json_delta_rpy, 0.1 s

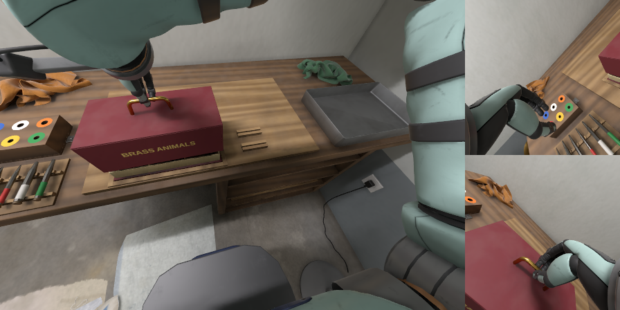R 485 70 192, 7 5 -100, 100 -1 7, 3, tips 13 34 104, 18 50 104, 4 50 107. L 472 411 244, 0 0 -100, -100 1 0, 23, tips 12 -22 105, 18 -57 106, 3 -57 106. Base. Camera 201 -18 397, 51 -18 -84, -24 -97 6

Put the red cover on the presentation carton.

{"right": {"position": {"x": -0.2, "y": -0.2, "z": -0.8}, "grip": 0.00}, "left": {"grip": 0.29}}
